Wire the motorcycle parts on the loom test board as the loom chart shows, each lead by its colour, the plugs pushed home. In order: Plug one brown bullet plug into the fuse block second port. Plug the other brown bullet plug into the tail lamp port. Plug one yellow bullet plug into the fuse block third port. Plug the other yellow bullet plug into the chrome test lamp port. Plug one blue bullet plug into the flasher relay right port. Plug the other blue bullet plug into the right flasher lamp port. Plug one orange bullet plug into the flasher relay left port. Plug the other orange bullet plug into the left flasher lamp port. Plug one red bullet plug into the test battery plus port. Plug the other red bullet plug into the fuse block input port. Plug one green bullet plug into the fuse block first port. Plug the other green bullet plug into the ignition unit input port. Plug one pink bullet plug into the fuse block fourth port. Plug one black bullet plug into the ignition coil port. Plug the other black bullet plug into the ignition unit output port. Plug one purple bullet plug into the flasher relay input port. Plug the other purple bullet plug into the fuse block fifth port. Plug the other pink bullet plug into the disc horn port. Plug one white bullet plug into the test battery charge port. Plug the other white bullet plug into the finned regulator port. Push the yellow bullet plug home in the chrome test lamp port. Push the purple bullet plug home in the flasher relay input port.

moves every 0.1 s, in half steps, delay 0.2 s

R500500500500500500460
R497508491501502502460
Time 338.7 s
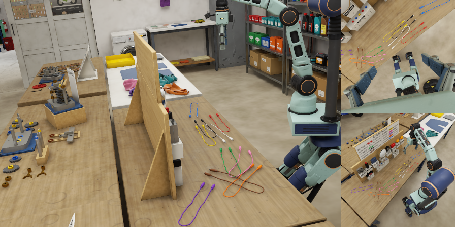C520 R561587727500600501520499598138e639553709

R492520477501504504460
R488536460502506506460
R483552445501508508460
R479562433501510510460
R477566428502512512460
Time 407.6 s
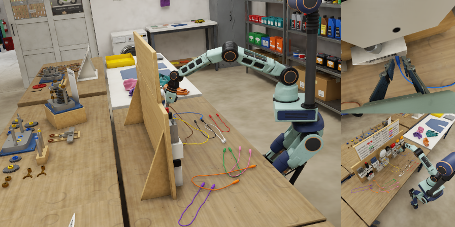C520 R465696774456590492481499598028e572599752

R532472506
R553456511
R566442513
R573442515499490503500e556426508
R572450519499478503500
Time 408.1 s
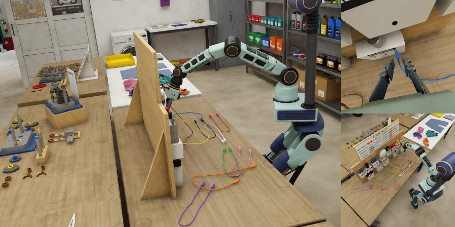C520 R474688775456589492481499598028e581586752

R569462522499468503500
R563470522499464503500
R563480522499462503500
R564486524497462503500
R562496527496462501500
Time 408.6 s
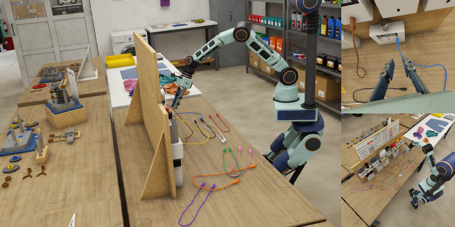C520 R493677781456588481457498590028e594572763

R563504529496462501500
R563512529497464503500
R562518531495464504500
R557524531494462502500
R556530531496462501500
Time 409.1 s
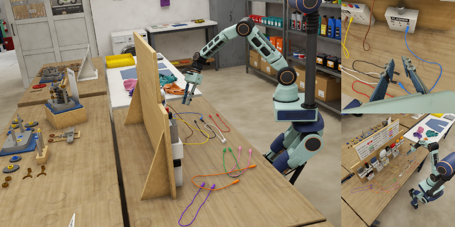C520 R510677788463585464429499570028e599570775

R553530530496462501500
R552532528496464501500e484528538
R545534525496468501500
R538534518496474501500
R524532513497484499500
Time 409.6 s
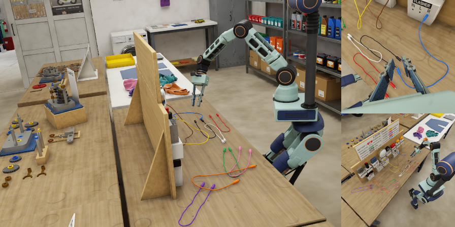C520 R525686797476583450409499542028e596577787

R510526505499492498500
R503516501500498500500
hold
hold
hold
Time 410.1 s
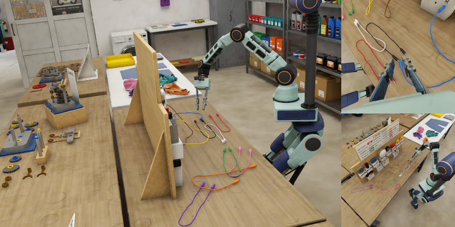C520 R529692799482582446405500531028e594580790

R501518502
R501538504
R501548504
R501548504
R501542502500502500500
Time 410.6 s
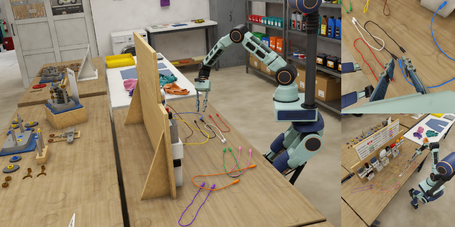C520 R530697799482582446405500531028e591584793

R501534502
R500522500
R500514500
hold
R500502500
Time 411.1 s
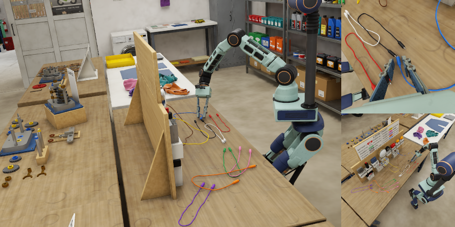C520 R530707800482582446405500532028e589588795

R500502500502500499472
hold
R500502500500500500500
hold
hold
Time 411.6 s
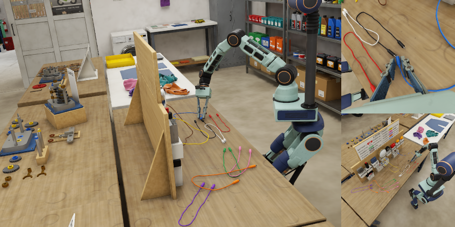C520 R530707800481582446405500532012e589588795

hold
hold
hold
R500478500e502488489
R498454501500504500500e512474481
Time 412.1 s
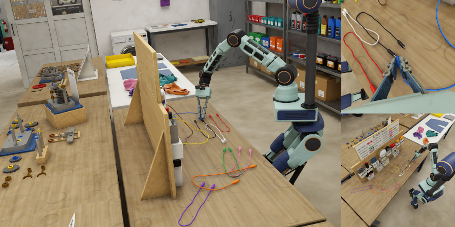C520 R530707800481582446405500532011e589588795

R494432500501514502500e529454475
R487422500501526504500
R472416506502534506500
R457420509502536506500
R443428512503536503500
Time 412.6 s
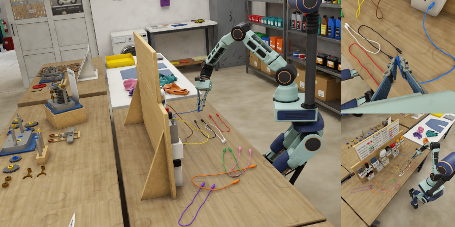C520 R526689800469582452413496549011e597576788

R436432510503536503500
R430438512504536505500
R429442514505536507500
R426446513506538504500
R423448510506538504500
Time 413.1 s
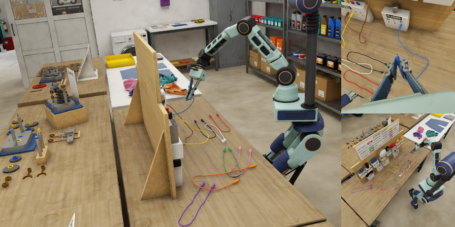C520 R508671803452582468435491575011e602569779

R419452510506538504500e483500457
R417456510506536504500e476508455
R412464508508538504500
R411476506508536504500
R419498499505528502500
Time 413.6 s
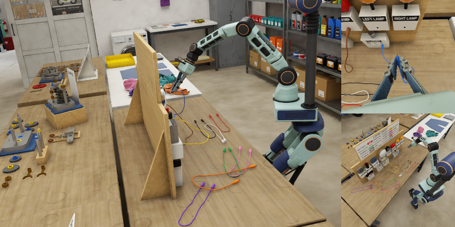C520 R486658806443582492465485593011e596571768

R433518496503518503500
R452524496
R472520499501502502500
R489512500
hold
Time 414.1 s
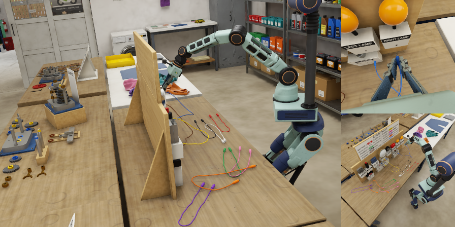C520 R470661805441581502480482596011e585580764

hold
hold
hold
R484498502
R469498502
R469502502502502499500
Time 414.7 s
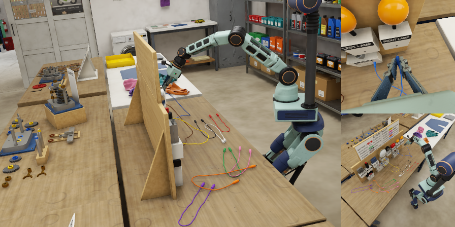C520 R469661805441581502480482596011e584581764

R477500500
R482498496
R484498497
R484500497
R482498498
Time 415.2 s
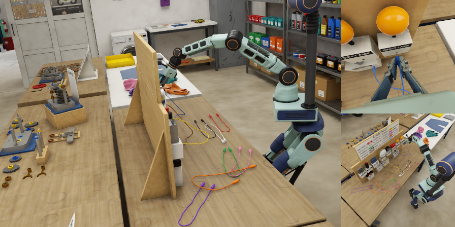C520 R462661805441581504480482596011e580587764

R479496495
R477496495
R479498495
R482498496
hold
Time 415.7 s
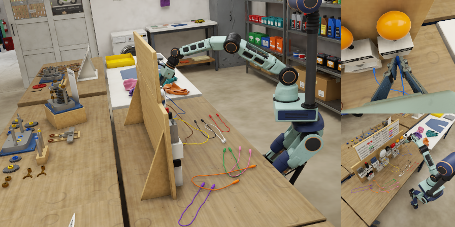C520 R459661805443582504480482596011e577590765

hold
hold
R496498499
R504500499
R504498501
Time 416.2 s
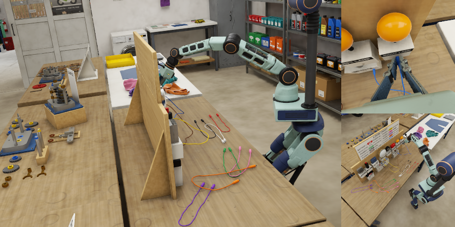C520 R459661805443582504480482596011e578590765

hold
hold
hold
hold
R504498501500500500517
hold
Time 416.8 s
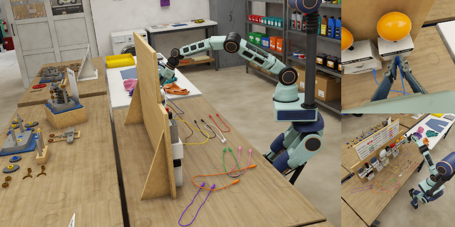C520 R459661805441581504480481596011e578589765

hold
hold
hold
hold
R509494501
R522480503500498500500
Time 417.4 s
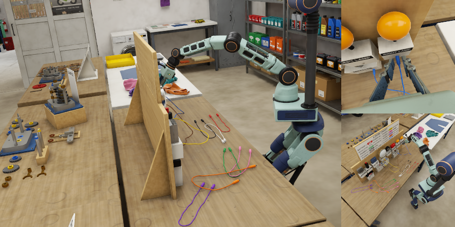C520 R460661805441581504480481596028e579588764

R539470497498490501500e529464498
R554470485497480499500e542452504
R560480471497472499500e546450511
R556490461497466499500
R549500453499462496500
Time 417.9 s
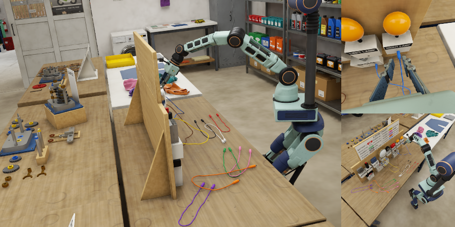C520 R469655803441581497471482594028e588578765

R545504452499462496500
R542508449497462499500
R539510448497462499500
R537510449497464497500
R538512446499464496500
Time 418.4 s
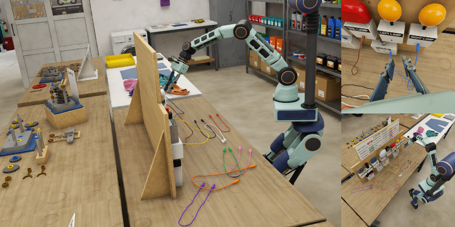C520 R483656790446581476440484578028e595572769

R536514447499462496500
R535514448497464497500
R535514448497464499500
R534512446499462498500
R534514446499462496500
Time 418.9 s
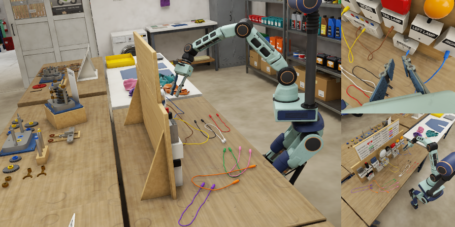C520 R493659775460581458417486553028e596571771

R533516444499464496500
R534514446499464498500e490508491
R535512443499464498500e488508489
R533514444499462496500e487510492
R534514446499462496500e484510491
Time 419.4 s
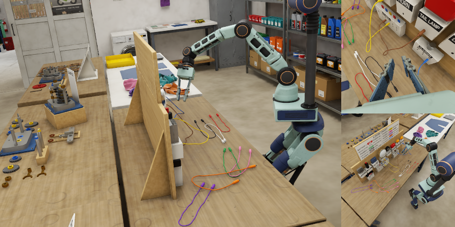C520 R502663760478582447403488521028e594573770

R533514444499464498500e485510488
R534514441499464498500
R535514443499464498500
R533514442499462498500
R533512442501464497500
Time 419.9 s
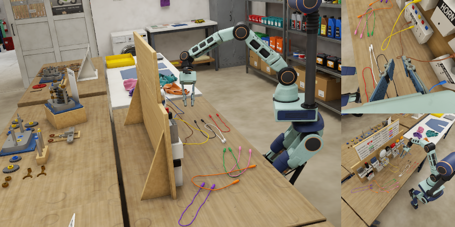C520 R512667745500582443401490486028e591575767

R534514441501464497500
R533514444501464497500
R533512442501464497500
R534514441499464498500
R536514439499462498500
